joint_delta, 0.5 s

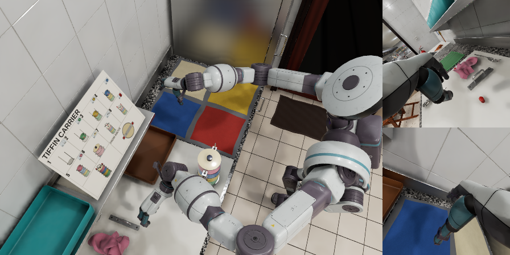R joints 87 19 -52 88 18 -94 60, 900 -54 157, 13 -4 -99, 95 -29 13, 119, tips 21 -14 152, 30 130 154, 6 130 155. L joints -33 118 43 103 52 -91 118, 714 586 167, 5 25 -97, -23 -94 -25, 38, tips 21 -29 153, 30 -87 155, 6 -87 155. Torso joints 448. Base. Camera 411 849 1519, 19 -47 -86, -92 -38 0

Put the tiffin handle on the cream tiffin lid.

R499500500500500501500500t500500500i500500500m500500500 L380584516344543490601501t500501499i500499500m500500500 B500500500
